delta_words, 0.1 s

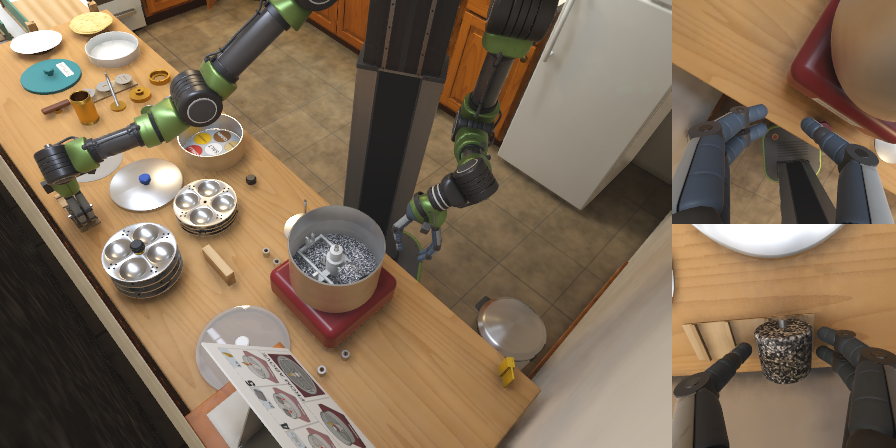R -635 1023 807, 0 100 0, 69 0 -72, 72, tips 0 -45 146, 12 44 147, -12 44 147. L 233 930 644, -17 94 -30, -94 -6 35, 36, tips 0 27 146, 12 -26 146, -12 -26 147. Base. Camera 1064, 4 79 61, 100 -5 0

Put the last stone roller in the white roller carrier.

R right 1 down 1 near 1 close 1t500500500i500500500m500500500 L right 0 open 1t500500500i500500500 B500500500
